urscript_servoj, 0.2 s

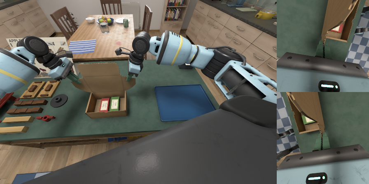R joints 105 33 -77 93 88 -78 -17, 554 -90 197, 6 35 -94, 97 -25 -3, 2. L joints 104 27 -68 61 92 -93 -73, 625 177 195, -10 -33 -94, -96 26 1, 2. Torso joints 403. Base. Head -19 54. Camera 185 -24 578, 56 -19 -81, -32 -95 0
servoj([1.8375, 0.5696, -1.3473, 1.6173, 1.5342, -1.3546, -0.2997]) # right
rq_move(249) # right
servoj([1.8163, 0.4668, -1.1821, 1.0630, 1.5990, -1.6255, -1.2682]) # left
rq_move(250) # left
set_torso([0.403])
set_base([0.000, 0.000, 0.0000])
set_head([-0.3306, 0.9411])

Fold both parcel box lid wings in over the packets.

servoj([1.8370, 0.5824, -1.3525, 1.6793, 1.4794, -1.3391, -0.1161]) # right
rq_move(245) # right
servoj([1.7918, 0.5206, -1.1659, 1.1714, 1.5810, -1.5783, -1.0986]) # left
rq_move(246) # left
set_head([-0.3283, 0.9406])
